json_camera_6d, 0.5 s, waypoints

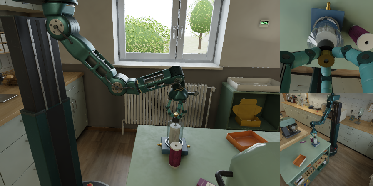R 192 114 896, -1 94 35, -50 30 -81, 23, tips 0 -19 151, 17 10 152, -17 10 152. Base. Camera 640, 0 -94 -35
{"arm": {"position": [0.192, 0.114, 0.896], "rotation": [0.865, 0.189, -0.465, -0.502, 0.298, -0.812], "gripper": 0.023, "thumb": [0.000, -0.019, 0.151], "index": [0.017, 0.010, 0.152], "middle": [-0.017, 0.010, 0.152]}, "base": [0.000, 0.000, 0.000]}

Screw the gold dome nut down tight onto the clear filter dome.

{"arm": {"position": [0.191, 0.114, 0.896], "rotation": [0.246, 0.349, -0.904, -0.969, 0.087, -0.230], "gripper": 0.008, "thumb": [0.000, -0.001, 0.141], "index": [-0.007, -0.004, 0.136], "middle": [0.008, -0.004, 0.136]}, "base": [0.000, 0.000, -0.001]}
